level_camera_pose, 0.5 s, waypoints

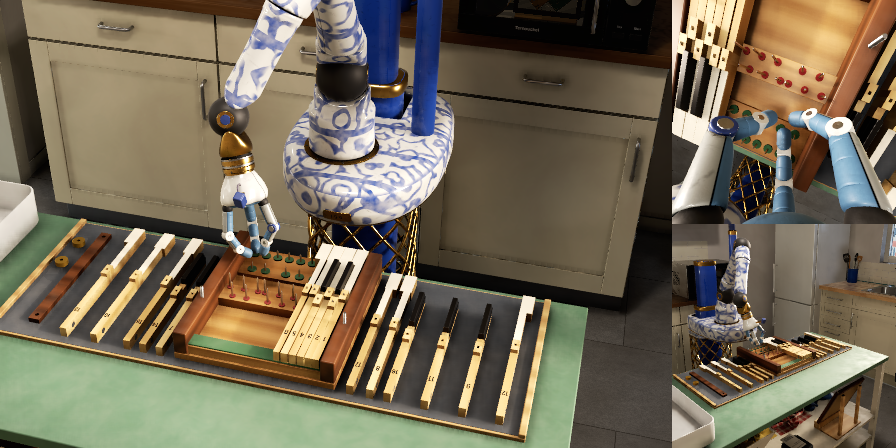R -144 1091 1567, 18 93 -33, -86 31 40, 15, tips 0 -17 145, 13 8 144, -12 7 144. Base. Camera 1197, 0 55 83, 100 -1 0
R464773642518593467414531540015t500500500i500500500m500500500 B500500500

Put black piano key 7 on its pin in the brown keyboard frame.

R445776657528582450427552544025t500496501i505503503m495504502
